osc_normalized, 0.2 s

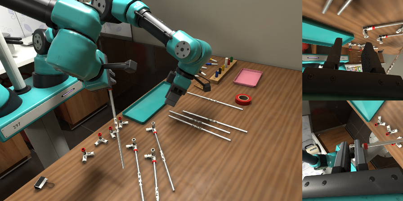R 623 -56 244, -21 70 -69, 46 -55 -70, 12. L 741 117 97, -36 -36 -86, 40 -89 20, 40. Camera 1027 -472 533, -44 70 -55, 87 49 -8

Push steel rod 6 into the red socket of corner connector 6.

[-0.006, -0.069, -0.162, -0.163, -0.139, 0.019, 1.00, 0.075, 0.149, -0.018, 0.070, -0.198, -0.096, 0.15]
